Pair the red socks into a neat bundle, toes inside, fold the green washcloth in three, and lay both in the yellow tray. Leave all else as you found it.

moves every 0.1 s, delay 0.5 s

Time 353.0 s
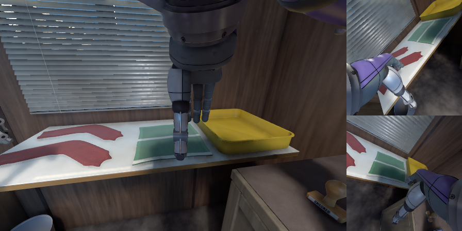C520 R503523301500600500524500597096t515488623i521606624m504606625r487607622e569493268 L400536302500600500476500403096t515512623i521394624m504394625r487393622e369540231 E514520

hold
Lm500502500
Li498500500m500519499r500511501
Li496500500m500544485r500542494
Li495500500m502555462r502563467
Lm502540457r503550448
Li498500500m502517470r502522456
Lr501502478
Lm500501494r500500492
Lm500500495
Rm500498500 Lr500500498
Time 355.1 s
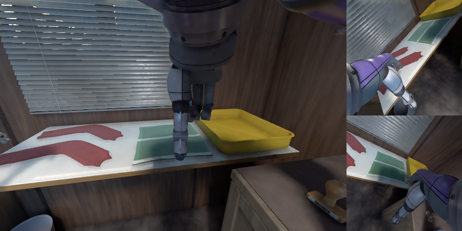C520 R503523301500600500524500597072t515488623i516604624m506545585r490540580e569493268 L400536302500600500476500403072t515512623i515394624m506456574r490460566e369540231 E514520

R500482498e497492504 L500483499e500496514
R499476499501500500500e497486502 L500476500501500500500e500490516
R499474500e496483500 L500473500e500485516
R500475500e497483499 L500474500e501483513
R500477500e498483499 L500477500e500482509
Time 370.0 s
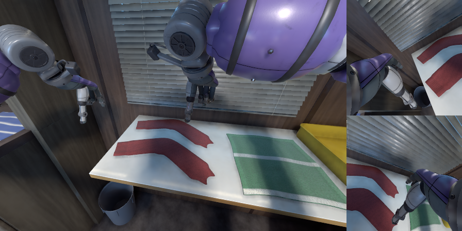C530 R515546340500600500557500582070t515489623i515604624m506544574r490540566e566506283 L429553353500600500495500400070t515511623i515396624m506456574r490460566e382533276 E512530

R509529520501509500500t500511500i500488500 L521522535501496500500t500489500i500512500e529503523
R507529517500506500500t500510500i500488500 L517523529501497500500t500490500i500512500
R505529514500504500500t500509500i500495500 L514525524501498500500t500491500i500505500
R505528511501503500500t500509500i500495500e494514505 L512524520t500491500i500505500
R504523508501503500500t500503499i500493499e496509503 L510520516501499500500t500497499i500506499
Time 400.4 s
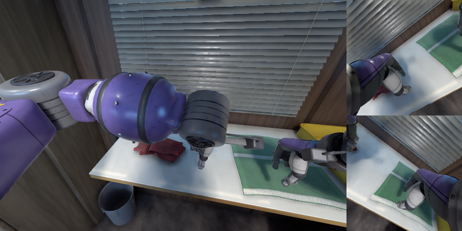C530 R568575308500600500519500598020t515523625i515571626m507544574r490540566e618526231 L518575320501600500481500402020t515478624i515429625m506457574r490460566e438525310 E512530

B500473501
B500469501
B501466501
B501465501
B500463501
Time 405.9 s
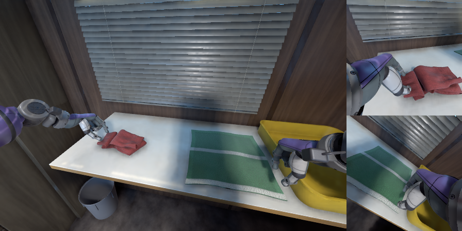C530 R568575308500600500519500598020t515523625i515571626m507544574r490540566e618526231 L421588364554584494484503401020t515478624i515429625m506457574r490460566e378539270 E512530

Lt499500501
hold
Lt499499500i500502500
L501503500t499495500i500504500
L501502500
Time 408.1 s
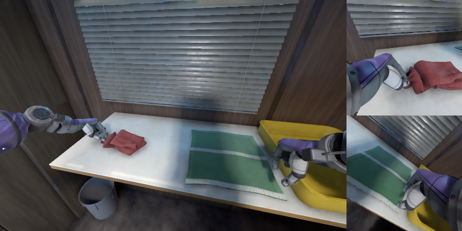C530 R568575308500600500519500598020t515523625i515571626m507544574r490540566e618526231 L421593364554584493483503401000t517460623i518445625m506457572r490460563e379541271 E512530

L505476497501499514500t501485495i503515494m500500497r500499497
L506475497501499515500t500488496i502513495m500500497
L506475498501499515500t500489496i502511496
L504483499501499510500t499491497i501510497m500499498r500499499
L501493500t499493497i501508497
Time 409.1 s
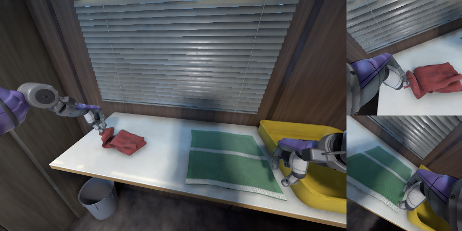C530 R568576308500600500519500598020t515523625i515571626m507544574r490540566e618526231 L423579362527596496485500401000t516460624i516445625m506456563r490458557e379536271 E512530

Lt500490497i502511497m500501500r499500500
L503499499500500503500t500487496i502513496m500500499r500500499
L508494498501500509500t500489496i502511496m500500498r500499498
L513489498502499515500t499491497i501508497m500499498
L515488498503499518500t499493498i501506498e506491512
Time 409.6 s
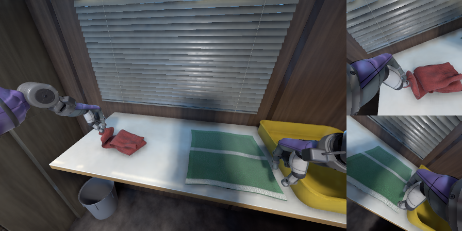C530 R568576308500600500519500598020t515523625i515571626m507544574r490540566e618526231 L423579362527596496485500401000t516461624i516445625m506455565r490458558e379536271 E512530

L515488498503499519500t499495499i500505499m500500501r500501501
L514489497503499519500t499496499i500504499m500501503r500501502
L515490497502499518500i500503499m500501504r500501503
L516491497502500518500m500501504r500501503
L517493498503500519500t499497499m500500503r500501503
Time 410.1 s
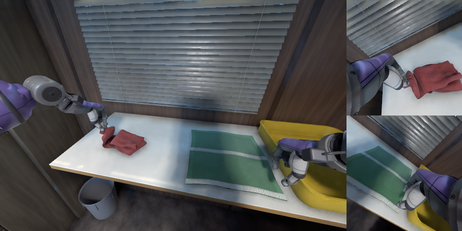C530 R568575308500600500519500598020t515523625i515571626m507544574r490540566e618526231 L426576362513599498486500401000t516461624i516446625m507455563r490457556e380535272 E512530

L518496497503501518500m500500503r500501503
L520498497503501518500m500500503r500501503
Re500501500 L521501496502502518500i500502499e521492522
L522504496503503518500m500500502e523491521
L522506496503503518500r500500501e525495522
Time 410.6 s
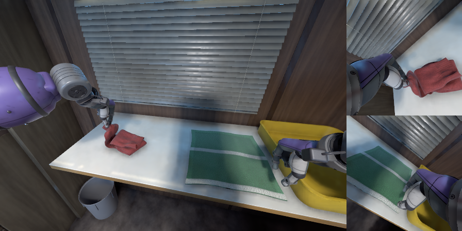C530 R568575308500600500519500598020t515523625i515571626m507544574r490540566e618526231 L433571360480598503487500401000t516461625i516445626m507456568r490459560e385531280 E512530

L522508496503504518500t500498500
L524511496503504518500r500500501
L524513496503504518500
L525516495503504517500m500500501
L524517495503504515500
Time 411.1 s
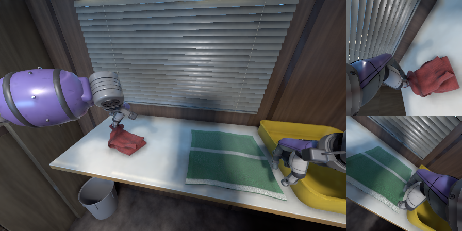C530 R568575308500600500519500598020t515523625i515571626m507544574r490540566e618527231 L441570359453588509484501401000t515461624i516445626m507456571r490460563e395528291 E512530

L521518496502503512500e530505515
L516515497501502509500
L508508498501501504500
hold
hold
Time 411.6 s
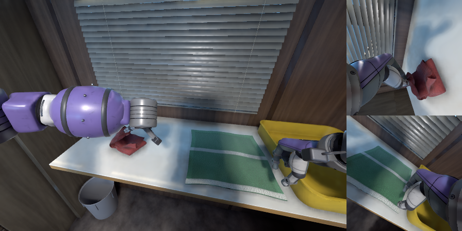C530 R568575308500600500519500598020t515523625i515571626m507544574r490540566e618527231 L453576357427566519476501403000t515461625i516445626m507456573r490460564e410529302 E512530

hold
hold
hold
hold
hold
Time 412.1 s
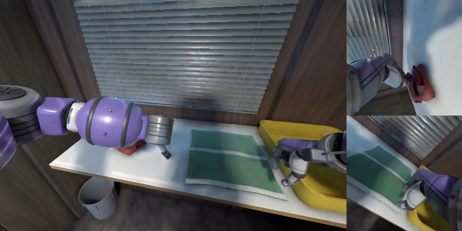C530 R568575308500600500519500598020t515523625i515571626m507544574r490540566e618527231 L458581356421557522474500404000t515461625i516445626m507456573r490460564e420531306 E512530

hold
R500499500 Lt499499499i500502500r500500501
L500499501t500505500i500496501
R500499500 Lt500513500i499488500m500500501r500500501
L501499500t500516500i499485500r500500501
L507495498i499488499
L514490497
R500501500 L520486495499500499500
L523485493499500497500
L526486488498499492500e516489504
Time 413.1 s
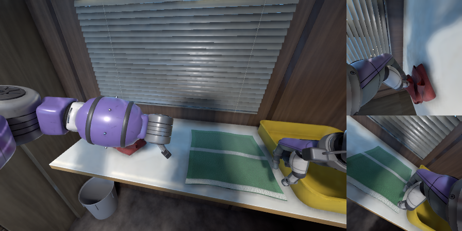C530 R568575308500600500519500598020t515523625i515571626m507544574r490540566e618527231 L458580356421558522474500404003t515466625i516440626m507456573r490460565e419530306 E512530

Re500500500 L528488484498499488500e514483503
Re500500500 L529489481497499486500e511478500
L529490479496499484500e510475498
L529493477495499482500e507479497
Re500497499 L529493477496499482500
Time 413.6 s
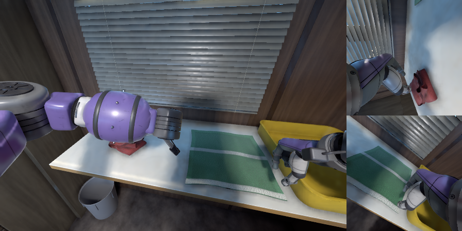C530 R568575308500600500519500598020t515523625i515571626m507544574r490540566e618527231 L466575354422559521474500404020t515478625i515429625m507456574r490460566e424529308 E512530

L530492477496498482500
R499500501 L529494477496498482500
L530498477495499482500
L530502477495499482500
L529505477496499482500
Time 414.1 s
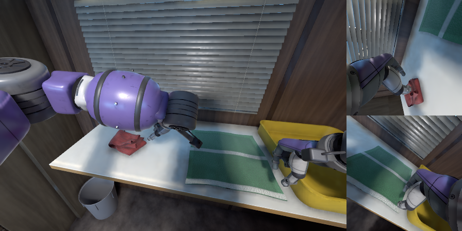C530 R568575308500600500519500598020t515523625i515571626m507544574r490540566e618527231 L481571344439578516475500403020t515478625i515429625m507456574r490460566e430518308 E512530

L528508477496499482500e503511503
R500499501500501500500 L526510479496499484500e503511503
L523510482496499486500e505510503
L521510483497499487500
R500500500 L518507486498499489500
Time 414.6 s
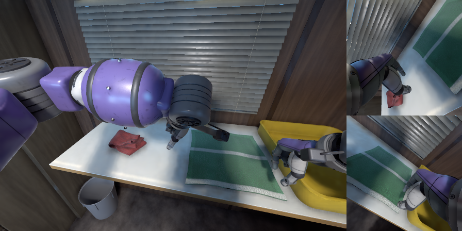C530 R568576308500600500519500598020t515523625i515571626m507544574r490540566e618526231 L498570331467594508478501402020t515478625i515429625m507456574r490460566e432520309 E512530

L511504491498499493500
L504502497499500497500
hold
L500500500
R500502500501500500500 L500501500
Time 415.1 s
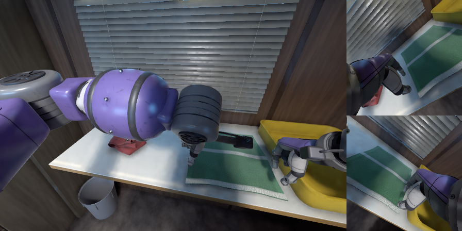C530 R568575308500600500519500598020t515523625i515571626m507544574r490540566e618526232 L512574320494600501480500402020t515478625i515429625m507456574r490460566e435525310 E512530

R501511501 L502511502501500500500
R501521502502500500500 L504521503
R501525502 L504525502501500500500
R501524501501500500500 L503525502
R501522501501500500500 L502522501
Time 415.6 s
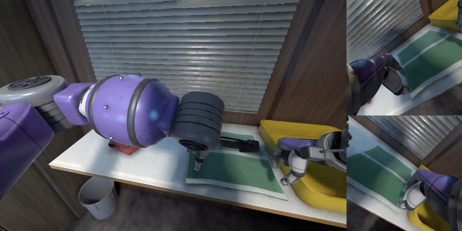C530 R568575308500600500519500598020t515523625i515571626m507544574r490540566e618526232 L515575318500600500480500402020t515478625i515429625m507456574r490460566e436527310 E512530

R500519501 L501519500501500500500e500508501
R500516500e500502502 L500516500e501506500
R500513500 L500513500e500506500
L500508500
R500503500
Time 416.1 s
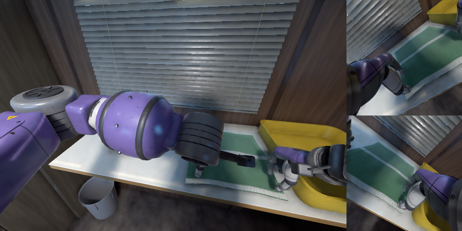C530 R568583309500600502519498598020t515523625i515571626m507544574r490540566e618530232 L516583319500600501481501402020t515478625i515429625m507456574r490460566e437533311 E512530

Ri500501500
Ri500501499
Rt501505500i500496500 L499502500t500497500i500502500
Rt501506500i500495500 Lt500494500i500505500
R500502500 L500501500
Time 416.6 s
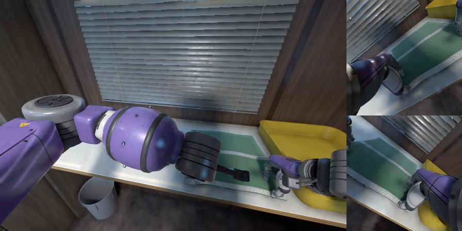C530 R568592310500600503519497598020t514523625i515570626m507544574r490540566e618532233 L517592320500600502480502402020t515478624i515429625m507456574r490460566e438537311 E512530

Rt500506500i500494500 L500501501t500495500i500505500
Rt500505500i500494500 Lt500495500i500505500
Rt500505500i500494500 Lt500495500i500505500
R501502500t501506500i501493500 Lt500495500i500505500
Rt500506500i501493500 Lt501495500i501506500
Rt500506499 Lt501495500i501506500
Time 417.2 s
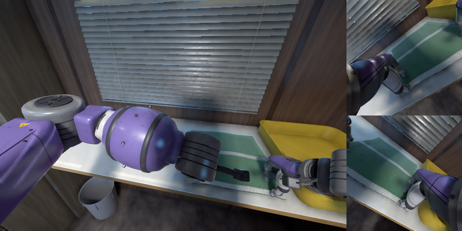C530 R568592310500600502519498598014t515527625i515567626m507544574r490540566e618532233 L517592319500600502480502402014t515473624i515432625m507456574r490460566e438537311 E512530

Rt501509498i502490497 Lt500495500i501506500
Rt502523491i504476489m500500498r500501498 Lt501491497i502510497
Rt504529487i506470484m500500497r500500497 Lt503473489i505527488m500500498r500500498
Rt503524490i504476488m500500497r500500497 Lt504462481i507537479m500500497r500500497
R500501500t502521491i503478490m500500497r500500497 Lt503468484i506531483m500500497r500500497
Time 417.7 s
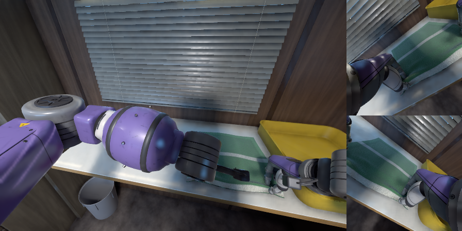C530 R568592310500600503519498598002t515534625i516558626m507544574r490540566e618532233 L517592319500600502480502402005t515467625i516439626m507456574r490460566e438537311 E512530

Rt502518493i503481492m500500497r500500497 Lm500500497r500500497
Rt502516494i503483493m500500497r500500497 Lt503470485i506530484m500500497r500500497
R500500500t501513496i501486495m500500497r500501497 L500499501t502473487i505528486m500500497
R500494502t500510497i499489496m500500497r500501497 L500494502499500500500t502476489i505525488m500500497r500499497
R501488505499500500500t500508498i499492497m500500497 L501487505t501478491i504522490m500500497
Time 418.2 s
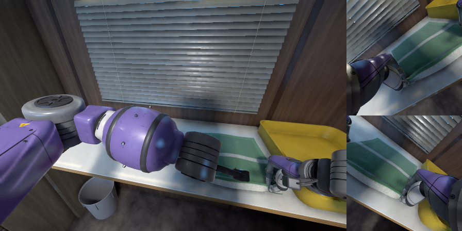C530 R568592310500600503519497598000t515538624i516554625m507544571r490540563e618532233 L516592319500600502480502402000t516461624i516444625m507456572r490460564e438537311 E512530

R502482509498500500500t501506498i501493498r500501498 L502482509499500500500t501481492i503520491m500500497r500499497
R503480513t501505499i501495499r500501500 L503480513499500500500t501483494i503518493m500500497
R504480518499500500500t501504499i501496499m500500502r500500502 L503481518t500484494i501517493r500499498
R505484522m500500503r500499503 L504484523t498485494i499516493m500499498e499490500
R505491526m500500504r500499503e494492516 L505491527t500486495i502515494r500499499e502493500
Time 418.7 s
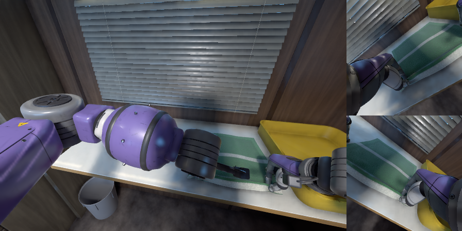C530 R568590310500600502520498598000t514537624i516554626m507544566r490541558e618532233 L516590320500600501480501402000t516461624i516444625m507456567r490459559e438536311 E512530

R505498529t501504499i500497499m500500503r500499503 L506498529t500488496i501513495e504497500
R505505528m500500503r500500503 L506505527
R505513523t501503499 L504513523
R504516518m500500502r500500502 L503516517500500500500t501488496i502512496
R503515512 L503515512t501489496
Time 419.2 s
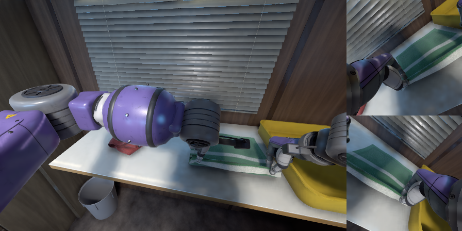C530 R570580318500600500520500598000t514536625i517554626m507544567r490541559e617527237 L518580328500600500480500402000t516462624i517444625m507455563r490458556e437531311 E512530

R501509506m500500502 L501510507
R501504502r500500501 Lt501490497i502510496
Lt500491497
Li501509497
Ri500498499 Lt500492497i501508497
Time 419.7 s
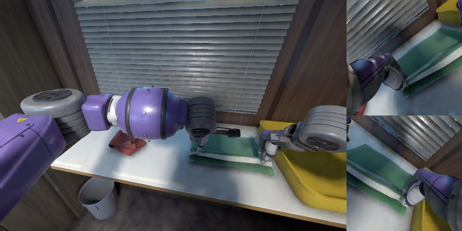C530 R572586331500600500519500598000t514536625i516554626m507544571r490541563e613528246 L521586340500600500480500402000t516462624i516444626m507455563r490457556e440534311 E512530

R500499500t501499500i500502500 L500499500t500497499i501503499m500500502r500501502
Rt501492500i499511500m500500501r500500501 Lt500508500i500493500m500501505r500502506
Rt501488500i499516500m500500502r500499502 Lt499514500i499486500m500503508r500503507
R500499500t500489500 L500499500t499515500i498485500m499501508r500502507
Rr500500501 Li499490500r500500505
R500500499 L500500499t500504500m500499503
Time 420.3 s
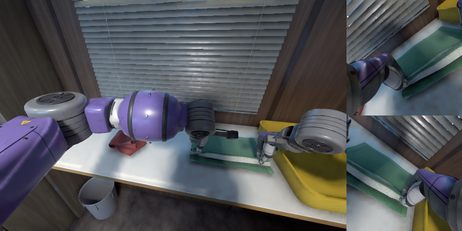C530 R573588332500600500520500598000t514536625i516554626m507544573r490541564e613529247 L521588342500600500480500402000t516462624i516444625m507455563r490457556e440535311 E512530

R500502497503500499500 L500502497503500499500i500499500m500500502
R499504495507500499500 L499504495507500499500i500501500
R499504495509500499500 L499504495508500498500i500501500
R499504498508500499500 L500503498508500498500
R501502506 L502501505
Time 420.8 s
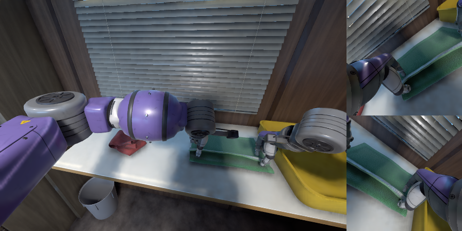C530 R573587332500600500520500598019t515523625i515570626m507544574r490540566e613529247 L521588342500600500480500402020t515477624i515429625m506457572r490460565e440535311 E512530

R502500513 L503500512
R504498519 L504498519e505496501
R505496522499500500500e493495515 L504496522499500500500e506494501
R505490524496500500500 L505490524496500501500
R505484527493500501500 L505484526493500501500
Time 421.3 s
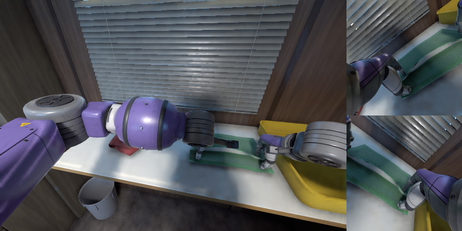C530 R572589331502599511520489597020t515522625i515571626m507544574r490540566e615531243 L521589341502599510481511402021t515478624i515428625m506457574r490460566e439537311 E512530

R505483529493500502500 L505483529492500501500
R506482530494500501500 L506483532494500501500
R506485530 L507485532496500501500
R506488529498500500500 L506488531
R506491527e484496519 L506491529e519496499
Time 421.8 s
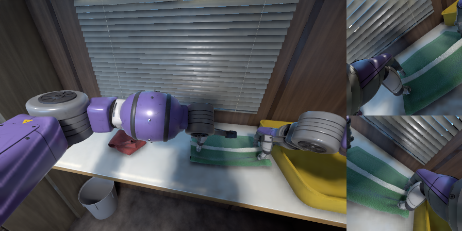C530 R574586340502600510519490598020t515522625i515571626m507544574r490540566e612529250 L523586350502600509481509402021t515478624i515428625m506457574r490460566e441534312 E512530

R505492524e486496516 L505493525e516495498
R503495515 L503495515
hold
hold
hold
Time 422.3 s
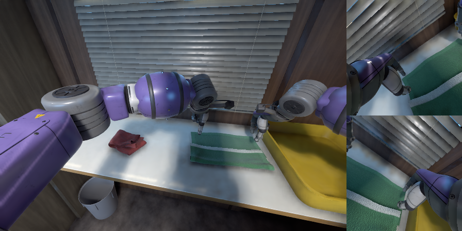C530 R577578355500600500519500598020t515522625i515571626m507544574r490540566e603525262 L526578365500600499481499402021t515478624i515428625m506457574r490460566e451531312 E512530

R499511502501498500500 L498510498501498500500
R499521504502495500500 L497520497502496500500
R499526504502495500500 L497526497502495500500
R500523502502497500500 L499524498501496499500
R500520501 L500520499
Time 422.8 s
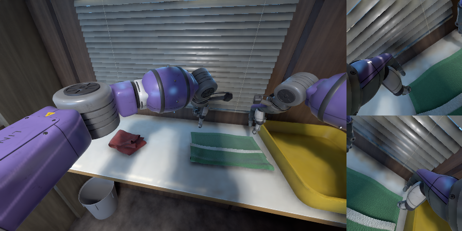C530 R579576361500600500519500598020t515522625i515571626m507544574r490540566e599525266 L527576372500600500481500402021t515478624i515428625m506457574r490460566e455530311 E512530

R500517500 L499518500
R499515500 L500515500
R500512500e499501501 L500512500
R500507500e499499501 L500506500
L500502500
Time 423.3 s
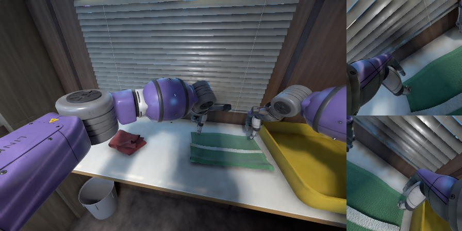C530 R578585363500600502514498599020t515522625i515571626m507544574r490540566e600530266 L526585371501600502486502401021t515478624i515428625m506457574r490460566e454535312 E512530

L500502500
Ri500501499
Rt501504500i500496500 Lt501498500i500503500
Rt500506500i500495500 L500502500t501496500i500505500
R500502500 L500503500i500505500
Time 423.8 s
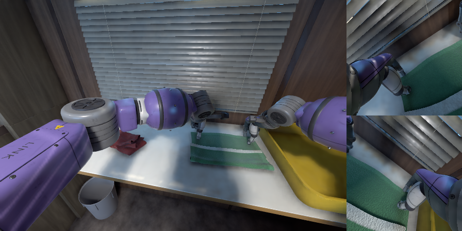C530 R578592363500600503514497599020t515522625i515571626m507544574r490540566e600532267 L526592371501600502487502401021t515478624i515428625m506457574r490460566e454539312 E512530

Rt500505500i500494500 Lt500496500i500505500
Rt500505500i500494500 Lt500496500i500505500
R501502501t500505500i500494500 Li500506500
Rt500505500i500493500 Lt500496500i500506500
Rt500505500i501494500 Lt500496500i500506500
Rt500506500 Lt500496500i500506500
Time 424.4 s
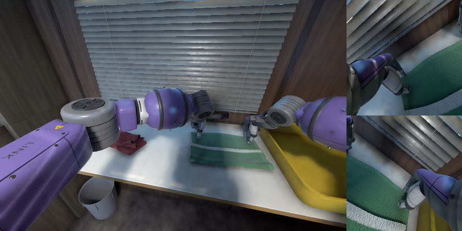C530 R578591363500600503514497599014t515526625i515567626m507544574r490540566e600532267 L526592371501600502487502401016t515476624i515432626m506457574r490460566e454539312 E512530

Rt500506500 Lt500496500
Rt502516495i503483494m500500498r500500498 Lt500495500
Rt503527488i505471486m500500497r500500497 Lt500495500
Rt503524489i505474488m500500497r500500497 Lt500495500
Rt502517494i503482493m500500497r500500497 Lt500495500
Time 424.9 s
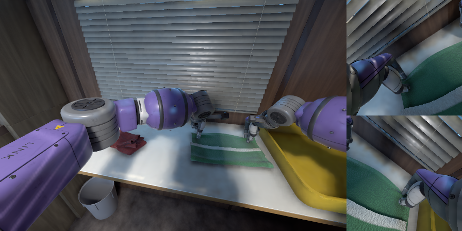C530 R578591363500600503514497599004t515532625i516558626m507544574r490540566e600532267 L526592371501600502487502401009t515472624i516440626m506457574r490460566e454539312 E512530

Rt501512496i502487495m500500497r500500497 Lt501493498i501509497
Rt501510497i502490497m500500497r500500497 Lt502479492i504523490m500500497r500500497
R501500499t501508498i502492498m500500497r500500497 L500502500t504472487i506530485
R500494497499500500500t501506498i501494498m500500497r500501497 L500495498500500501500t503477490i505523489m500500497r500500497
R500487495r500501499 L499487496t502480492i503520491m500500497r500500497e497489500
